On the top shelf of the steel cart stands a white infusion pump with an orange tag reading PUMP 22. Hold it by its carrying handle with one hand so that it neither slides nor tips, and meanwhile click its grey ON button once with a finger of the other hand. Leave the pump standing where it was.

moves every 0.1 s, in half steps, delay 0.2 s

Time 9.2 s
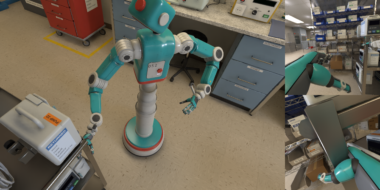C550 R448685319535526410407500463045t510504582i513561584m503557583r492557580l482558572e450660407 L563680384416551480500536593064t510508581i514431582m503430583r492430580l481431568e608643448

Rt500504500m500495500r500495500l500495500
Rt500504500i500501500m500495500r500495500l500495500
Rt500504500m500495500r500495500l500495500
Rt500504500m500495500r500495500l500495500
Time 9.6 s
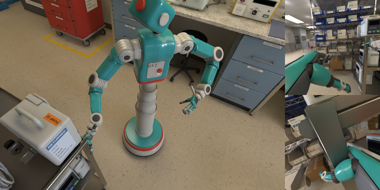C550 R448685319535526410407500463040t510509582i514568582m503550583r492550580l482551572e450660407 L563680384416551480500536593064t510508581i514431582m503430583r492430580l481431568e608643448

Rt500504500m500495500r500495500l500495500
Rt500504500m500495500r500495500l500495500
Rt500504500m500495500r500495500l500495500
Rt500499500m500495500r500495500l500495500
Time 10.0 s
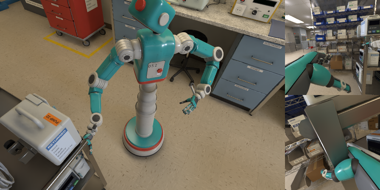C550 R448685319535526410407500463034t510512582i514568583m503545583r492545580l482545572e450660407 L563681384416551480500536593064t510508581i514431582m503430583r492430580l481431568e608643448

Rm500495500r500495500l500495500
R500498502m500495500r500495500l500495500
Rm500495500r500495500l500495500
Rm500495500r500495500l500495500
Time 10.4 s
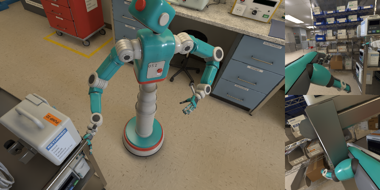C550 R448685319535526410407500464032t510512582i514568583m503539583r492539580l481540572e450660407 L563681384416551480500536593064t510508581i514431582m503430583r492430580l481431568e608643448

Rm500495500r500495500l500495500
Rt500511498i500494501m500498499r500506500l500504500
Rt501512498m500499499r500511500l501511500
Ri500493501m500499499r500510500l501510500
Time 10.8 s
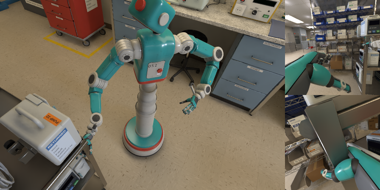C550 R448685319535526410407500464028t510513582i514567583m503534583r492535581l481536573e450660407 L563680384416551480500536593064t510508581i514431582m503430583r492430580l481431568e608643448

R502498502t501509498i500495500m500498499r500504500
R504498502t500508498i500495500m500497499l500501500
R510500503t500509498i500495500m500497499r500499500l500498499
R516500503t500509497i500495500m500497499r500498500
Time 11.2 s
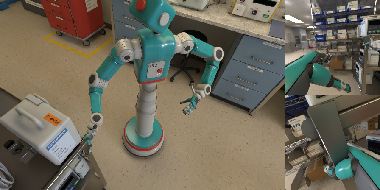C550 R449685319535526410407500464012t511523580i514558584m503532581r492544581l482545573e450660407 L563681384416551480500536593064t510508581i514431582m503430583r492430580l481431568e608643448

R520498501t501508497i500495499m500497499r500498500
R502498502t501507497i500495499m501495498r500497500
Rt500507498i500494499m501492497r500496500
Rt500508498i500495500m501491497
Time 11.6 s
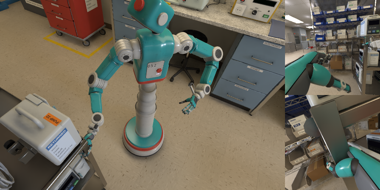C550 R449685320536526410407501463001t511531578i514552583m503531581r492542581l482543572e450660407 L562680383416551480500536593064t510508581i514431582m503430583r492430580l481431568e608643448

Rt500509496i500495499m500491496r500497500
R502498502t500512495i500495499m501490495r500497500
Rt501513494i500495499m502489494r500497500
Rt501513494i500496499m502489493
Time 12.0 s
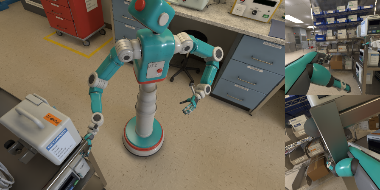C550 R450685319536526410407500463000t511532578i514546582m503530583r492538581l482543572e450660407 L563681383416551480500536593064t510508581i514431582m503430583r492430580l481431568e608643448

Rt501514493i500497499m502487492l500499500
Rt501514492i500497499m503486491
Rt502515492
Rt502515491i499498499m503486490r501496498
hold
R504498502t502516491i500497499m503485489r501496498l501498500
R506498502
R510498503t502516490i500496499m503485489r500496498
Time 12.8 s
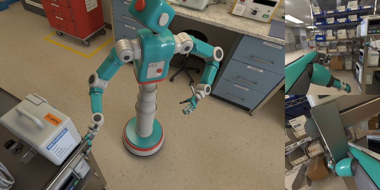C550 R450685319535525410407500464000t511534577i513541580m503529582r492535580l482543572e451660407 L563680383416551480500536593064t510508581i514431582m503430583r492430580l481431568e608643448

R518498503t502517490i500495499
R526498504t502518489m503484488
R536498504t504521483i500494498m502488493
R546498503
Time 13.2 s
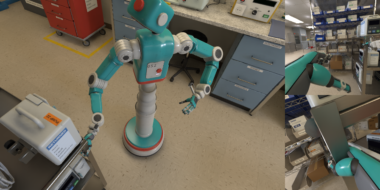C550 R450685319536525410407500463000t511535577i514540581m503529582r492535580l482543572e451661407 L562680383416551480500536593064t510508581i514431582m503430583r492430580l481431568e608643448

R556498504t505522482i499493497m502487492r501495498l500498500
R506494504500500502500
R502494504t505521482i499491497m503485490
Rt505523479i500491496l501497500 L498498504
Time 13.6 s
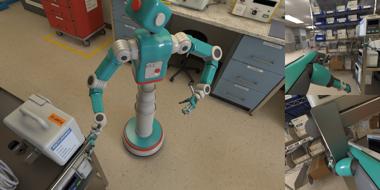C550 R455685319539525411408500460000t512536576i513540581m503530583r492535580l482544572e451661407 L563680383416551480500536593064t510508581i514431582m503430583r492430580l481431568e608642449

Rt505523479m503486490r500495498 L484494503
R483496509502502500500t505524478i500490496m503486491l501497499 L490496503
Rt505525477i500490495l501497499 L494498504
Rm503487491r501498499
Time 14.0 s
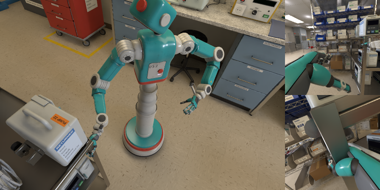C550 R455685319536524410407499463000t512536575i513539580m503528582r492534579l481542572e452662407 L564680383416551480500536593064t510508581i514431582m503430583r492430580l481431568e608642449

Rm503486490
hold
Rr500496498
hold
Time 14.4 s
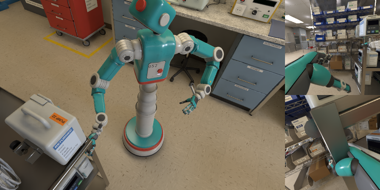C550 R454685320535524410407499463000t512537575i514539580m503528582r493534579l481542572e452662408 L563680383416551481500536593064t510508581i514431582m503430583r492430580l481431568e608643448

hold
Rr500498499
L500498504
R500496500
R504496500
R508496501
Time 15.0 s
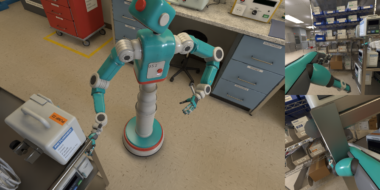C550 R454685320536523410407499463000t512537575i514539580m503528582r492534579l481542572e452662408 L563680383416551480500536593064t510508581i514431582m503430583r492430580l481431568e608643448

R514496501 L502500502
R520496501504498500500t506524478r501497499
R526496500r501496498
R534496500m503486490r501496498
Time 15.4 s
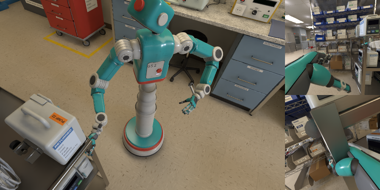C550 R454685320536523410407500463000t512537575i514540580m503529582r492534580l481543572e452662408 L562680383416551480500536593064t510508581i514431582m503430583r492430580l481431568e608643448

R538496500t505523478l501497500
R540496503r501495498
R540496505
R536496504504502502500
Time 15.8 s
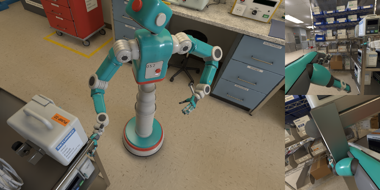C550 R458685319538524410408500461000t512538575i514540580m502529583r492535580l481544572e453662407 L562680383416551480500536593064t510508581i514431582m503430583r492430580l481431568e608642448

R530496504l501496499
R524496504
R520496503m503486491r500496498
R518496503 L498498504
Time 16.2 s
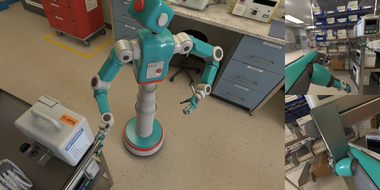C550 R464685320538524411408500461000t512537575i514540580m503528582r493534579l482542572e455663407 L563680383416551480500536593064t510508581i514431582m503430583r492430580l481431568e608642449

R518496501r500497499
R520496501r500498499 L500498502
R524496500 L502500502
R528496500506500502500r500499499
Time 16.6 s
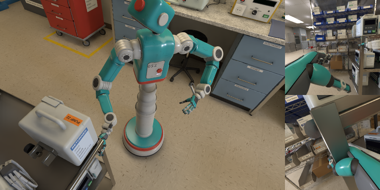C550 R466685320537524410408500462000t512537575i514540580m503528582r492534580l482542572e456664407 L562680383416551480500536593064t510508581i514431582m503430583r492430580l481431568e608642448

R530496500r500498499
R532496500504502502500
R532496500m503486490r501496498 L504500502
R530496498r501497499
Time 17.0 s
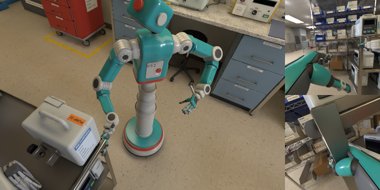C550 R470685320538524411408501461000t512537575i514540580m503528582r492534580l482542572e457665406 L562680384416551480500536593064t510508581i514431582m503430583r492430580l481431568e608642448

R528496498
R524496498m503487491
R522496497m502488491r500499499
R520496497i499490496
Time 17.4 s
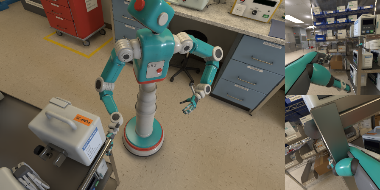C550 R475685320538524411408501461000t512537575i514540580m503527582r492533579l482541572e460666406 L563680384416551480500536593064t510508581i514431582m503430583r492430580l481431568e608643448

R518496497m502489492
R520496497r500498499
R524496498r500497499
R526496498
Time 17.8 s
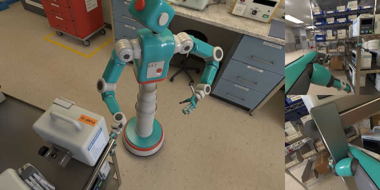C550 R478685320538524411408501461000t512537575i513540580m503527581r492533579l482541572e461667405 L562680383416551480500536593064t510508581i514431582m503430583r492430580l481431568e608643448

R530496498504502504500r500499499
R530496498r500501500
R528494498m502488491r501500500l500498500
R522494499504504502500r501497499
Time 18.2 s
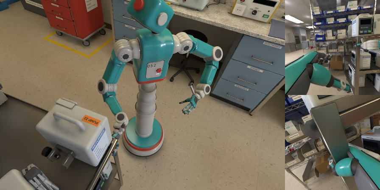C550 R481685320539525411408501460000t512537575i513540580m503527581r492534579l482541572e463668405 L562680383416551480500536593064t510508581i514431582m503430583r492430580l481431568e608643448

R514496499r501495498
R508496501r500496498l501498500
Rm502489492r500498499
R500496500504502504500r500499499l501497499
